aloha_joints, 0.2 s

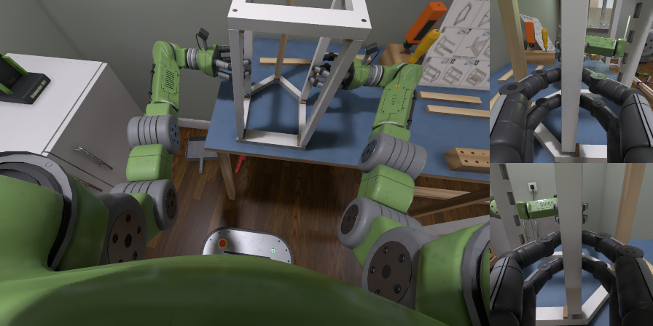R joints 19 33 43 17 144 -139 58, 624 -135 142, 1 100 0, 100 -1 -1, 14, tips 19 -15 146, 18 16 146, -18 16 146, -18 -14 146. L joints 13 29 47 18 138 -130 52, 627 70 142, -1 -100 1, -100 1 1, 14, tips 18 15 146, 18 -16 146, -18 -16 146, -18 14 145. Torso joints 482. Base. Camera 95 8 547, 43 6 -90, 13 -99 0
[0.223, 0.505, 0.822, 0.320, 2.411, -2.261, 0.905, 0.11, 0.018, 0.015, 0.146, 0.018, -0.016, 0.146, -0.018, -0.016, 0.146, -0.018, 0.014, 0.145, 0.337, 0.581, 0.746, 0.304, 2.520, -2.430, 1.004, 0.11, 0.019, -0.015, 0.146, 0.018, 0.016, 0.146, -0.018, 0.016, 0.146, -0.018, -0.014, 0.146, 0.482, 0.000, 0.000, 0.000]

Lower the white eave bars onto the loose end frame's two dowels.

[0.223, 0.513, 0.809, 0.313, 2.408, -2.265, 0.906, 0.00, 0.018, -0.023, 0.120, 0.018, 0.037, 0.101, -0.018, 0.036, 0.100, -0.018, -0.035, 0.106, 0.337, 0.590, 0.731, 0.297, 2.514, -2.431, 1.002, 0.00, 0.018, 0.025, 0.118, 0.017, -0.037, 0.100, -0.019, -0.036, 0.104, -0.019, 0.036, 0.104, 0.482, 0.000, 0.000, 0.001]
